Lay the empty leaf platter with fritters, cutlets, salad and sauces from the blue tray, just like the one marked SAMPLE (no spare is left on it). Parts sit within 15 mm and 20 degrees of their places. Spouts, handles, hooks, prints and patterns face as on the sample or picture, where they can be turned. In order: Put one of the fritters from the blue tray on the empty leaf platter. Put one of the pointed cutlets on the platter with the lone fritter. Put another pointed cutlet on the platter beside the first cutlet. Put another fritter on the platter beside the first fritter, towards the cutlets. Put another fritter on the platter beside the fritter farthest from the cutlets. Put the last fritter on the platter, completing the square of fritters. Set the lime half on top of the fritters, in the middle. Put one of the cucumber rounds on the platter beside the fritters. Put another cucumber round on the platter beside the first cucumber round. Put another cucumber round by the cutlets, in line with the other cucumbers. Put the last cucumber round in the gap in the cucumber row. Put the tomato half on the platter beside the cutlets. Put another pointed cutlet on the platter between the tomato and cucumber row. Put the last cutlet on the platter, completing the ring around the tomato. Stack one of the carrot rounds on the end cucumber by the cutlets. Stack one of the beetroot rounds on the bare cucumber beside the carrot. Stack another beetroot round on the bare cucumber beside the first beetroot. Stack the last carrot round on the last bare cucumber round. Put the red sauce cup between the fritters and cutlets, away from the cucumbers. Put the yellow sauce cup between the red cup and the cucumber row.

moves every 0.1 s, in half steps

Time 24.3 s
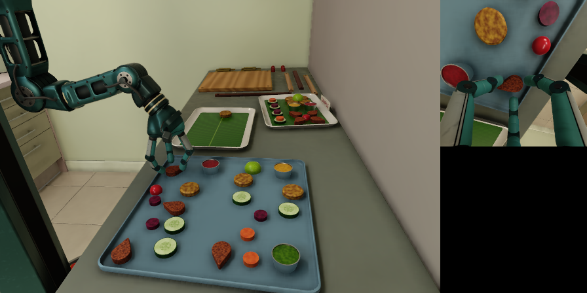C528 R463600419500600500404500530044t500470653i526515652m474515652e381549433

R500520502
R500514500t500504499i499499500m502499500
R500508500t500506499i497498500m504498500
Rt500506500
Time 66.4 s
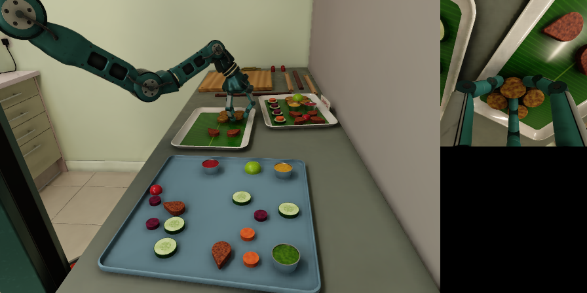C528 R511601506500600500400500504040t500470652i524514652m476514652e441558470

R500514502500502500500m506498498
R500510500t500503499i497498499m504499499
R500506500t500501500i499499500m502500500
Rt500499500i501500500m499500500
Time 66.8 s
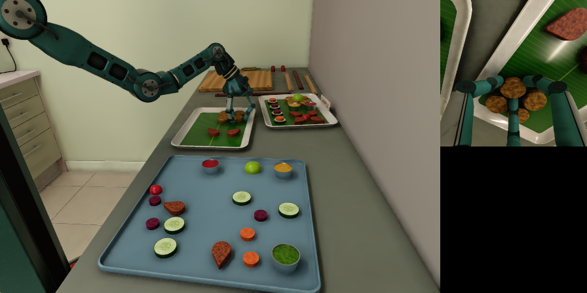C528 R511603506500600500400500504041t500470652i524514652m475514652e441558470

Rt500499500i501501500m499501500
Rt500498500i502501500m498501500
Rt500498500
hold
Rt500500499
Rt500501500
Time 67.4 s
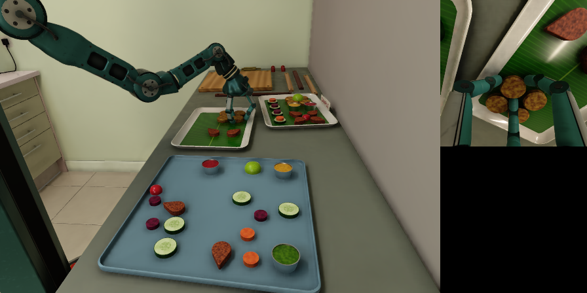C528 R511603506500600500400500504046t500468652i527515652m473516652e441558470

hold
hold
R500490500
R500480498
R501460490500504500500
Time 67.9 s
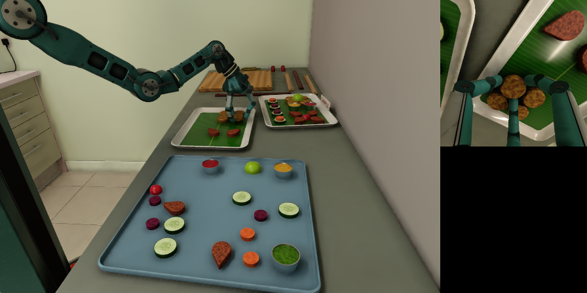C528 R511600506500600500400500504046t500468652i527515652m473516652e441558470

R500448474500510500500
R504452438500526500500
R505470401498540500500
R508486379498550502500
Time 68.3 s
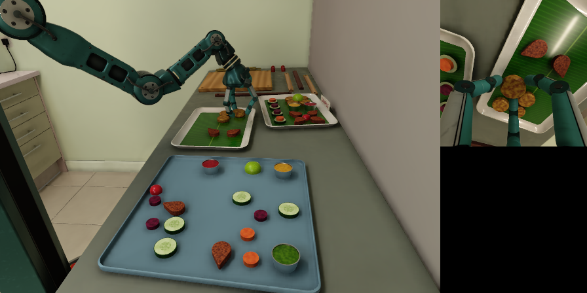C528 R512592491501600500403501525046t500468652i527515652m473516652e442559466

R509494371500552502500
R509500371500554500500
R509500371498554500500
R508500373498554502500
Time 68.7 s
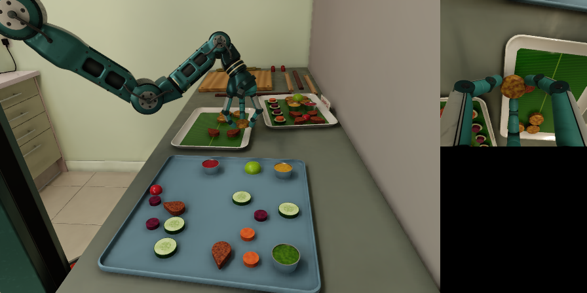C528 R514592465500600500420500560046t500468652i527515652m473516652e444563456

R510500373498552500500
R510500373498552500500t500500499
R507500371500552500500
R508502375500552500500
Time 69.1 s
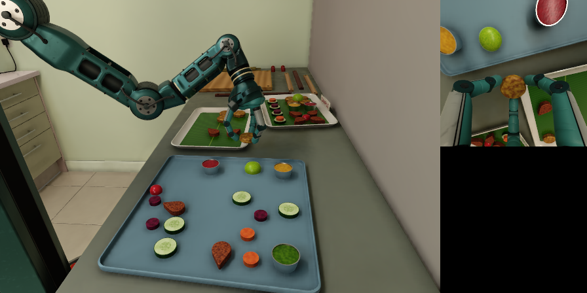C528 R516592438500600501448499585047t500468651i527515652m473516652e447562445

R508504383498550500500
R508508403498540500500
R503512426498530500500t500500501
R501516454500518500500
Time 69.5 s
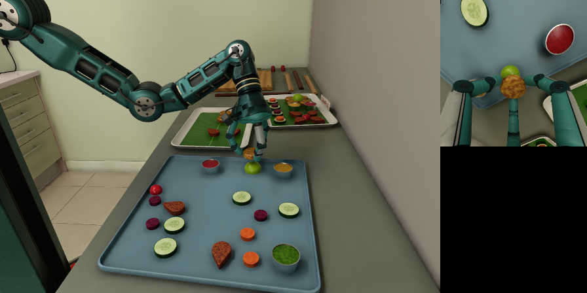C528 R517594420500600500472500596047t500467652i527515652m473516652e451560435

R503514478500510500500
R501508492t500501500
hold
hold
hold
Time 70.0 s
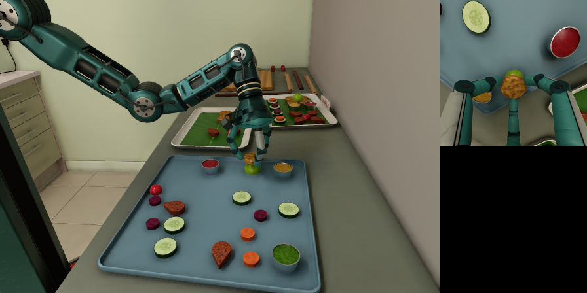C528 R517595418500600500475500597047t500468652i527515652m472516652e451560434

R498494506500498500500t500504500i497498500m504498500
R499488514500494500500
R498484534500484500500t500499500i499500500m501499500
R498484558500474500500t500503499i496498498m505497498
